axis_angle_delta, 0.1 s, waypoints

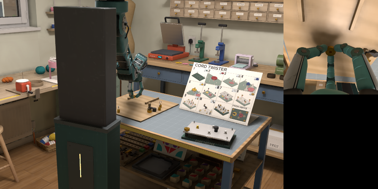R 613 140 68, 1 0 -100, -57 -82 0, 21, tips 0 -18 152, 16 9 152, -16 9 152. Base. Camera -1104 -643 651, 88 37 -29, 40 -92 2

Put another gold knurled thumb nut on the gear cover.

position: -2.6 -4.9 3.9; rotation: -0.12 0.99 -0.05 0.8; gripper: 0.6; thumb: 0.0 1.3 -0.5; index: -1.5 -0.9 -0.8; middle: 1.5 -0.8 -0.7
base: 0.0 0.0 0.0
